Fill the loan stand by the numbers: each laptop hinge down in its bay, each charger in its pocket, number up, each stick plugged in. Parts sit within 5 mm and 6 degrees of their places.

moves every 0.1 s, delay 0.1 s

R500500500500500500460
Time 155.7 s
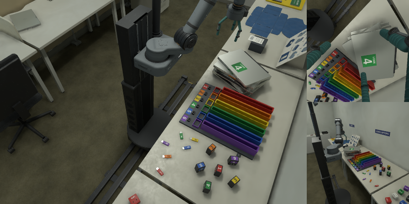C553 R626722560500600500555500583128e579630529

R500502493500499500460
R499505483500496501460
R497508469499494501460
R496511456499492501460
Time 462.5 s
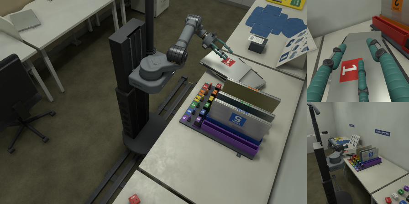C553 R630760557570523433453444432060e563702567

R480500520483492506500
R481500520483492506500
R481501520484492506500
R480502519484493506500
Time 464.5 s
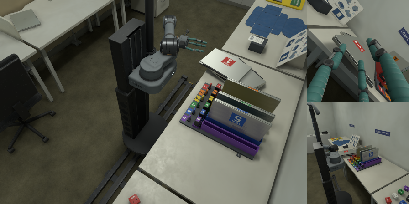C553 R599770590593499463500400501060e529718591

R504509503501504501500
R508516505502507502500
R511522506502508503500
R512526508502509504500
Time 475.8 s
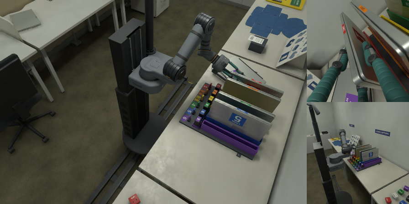C553 R638749482578537450446501416041e568666507

hold
hold
hold
hold
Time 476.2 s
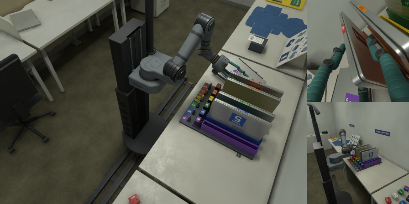C553 R638749482578537450446501416060e568666507

hold
hold
hold
hold
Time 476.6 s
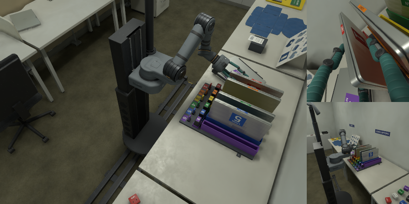C553 R638749482578537450445501416060e568666507

hold
hold
hold
R500487500
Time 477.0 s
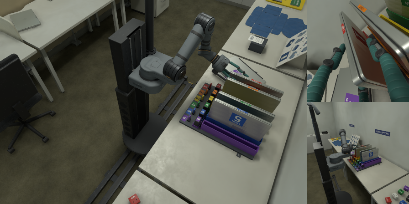C553 R638749482578537450446501416060e568666507

R500473499
R499460499
R500453500
R500459500
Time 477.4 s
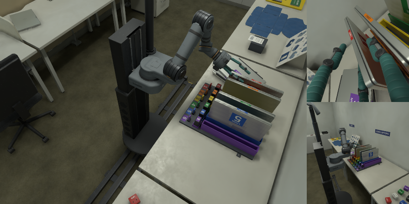C553 R638736482578538450446501416060e560654499

R500471500
R501485500
hold
hold
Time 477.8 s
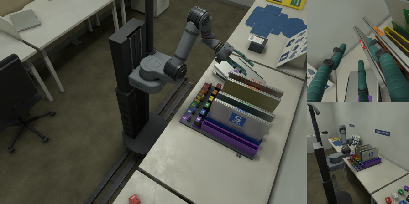C553 R638726482578538450446501416060e556650495

hold
hold
B500507500
B500519500
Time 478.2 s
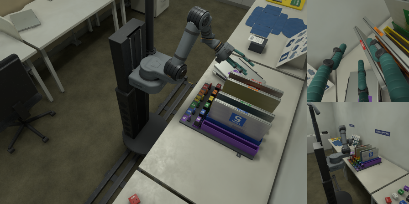C553 R638726482578537450446501416060e556650496

B501534500
B501546500
B500555500
B500559500
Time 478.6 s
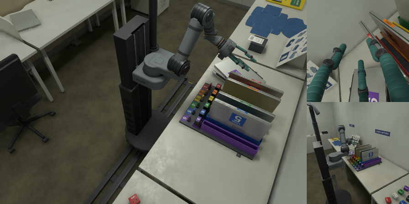C553 R649726498578537450446501416060e566650511

B501560500
B501559500
B500554499
B500545499
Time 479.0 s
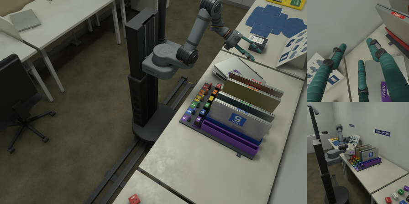C553 R663726520578537450445501416060e580650533

B501534500
B501521500
hold
hold
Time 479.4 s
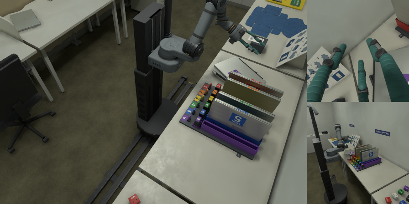C553 R669726528578537449445501416060e586650541

hold
hold
hold
hold
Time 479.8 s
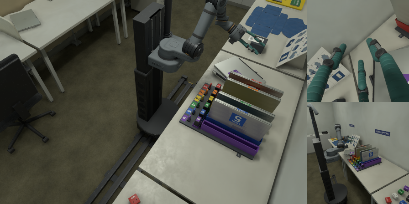C553 R668726527578537450445501416060e586650541

hold
hold
hold
R501500502501501500500
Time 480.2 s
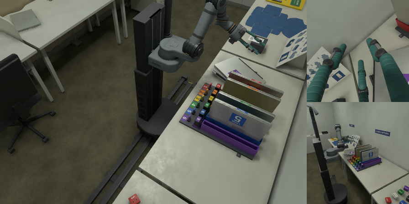C553 R668726527578537450445501416060e586650541

R501500502503503500500
R500504501506507501500
R498507499509511501500
R496509498511513501500
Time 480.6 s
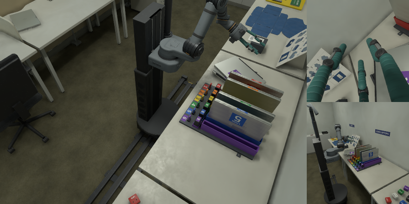C553 R668727528574541446439506421060e587651542

R495509499512514501500
R495509498513514501500
R496509498512514501500
R496509498512514501500
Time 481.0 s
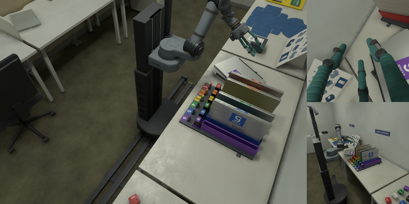C553 R666731527561553441424518438060e590651543

R496509499512514501500
R496509499512514502500
R496509499512514502500
R496509499512514501500
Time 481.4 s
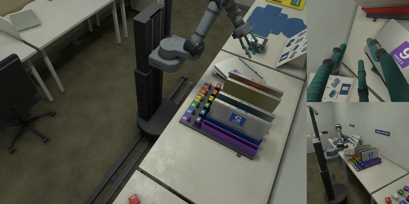C553 R664735527546565439412526460060e593652543

R496509498512513501500
R495509499512514501500
R496509499511513501500
R497508499510511501500
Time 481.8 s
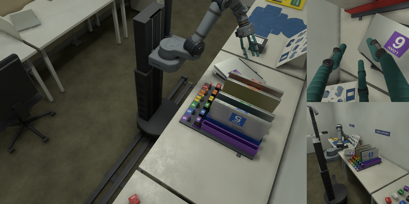C553 R662739526533576444406529484060e596652541

R497505499507508501500
R498502500504504500500
hold
R500500500500500500500
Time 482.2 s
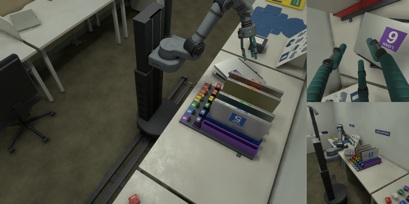C553 R662741526527581448405530496060e597653539

hold
R501502498
R505509491
R510517481
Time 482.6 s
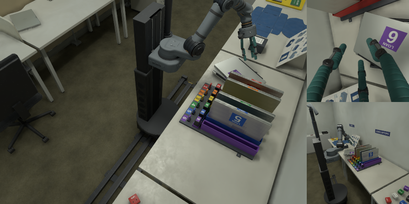C553 R663743524527581447404529496060e598653539

R516527471
R520533466
R521536464
R521536463500499500500
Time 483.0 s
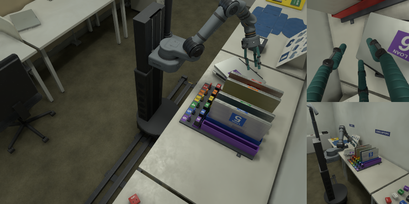C553 R671758509526581447404529497060e607660534

R521536463
R521536463
R519536467501499499500
R517535472
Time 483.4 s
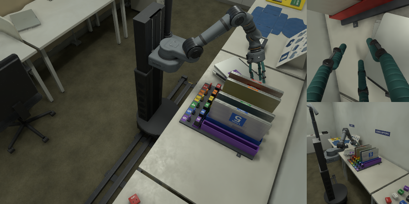C553 R679772495526581448404528496060e617671526

R509530485500498499500
R501523499
R495512513
R490504521
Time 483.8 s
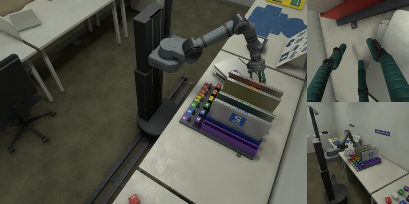C553 R680782494528581448405529495059e621678525

R485500528
R482500534
R481500537
R481501537
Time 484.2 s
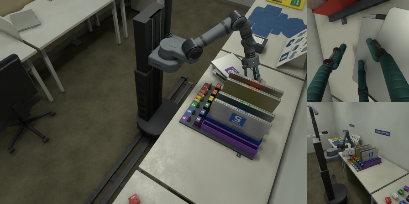C553 R672782508528581448405530494059e618676533

R482501535
R484499531
R490490519
R495481508499501500500
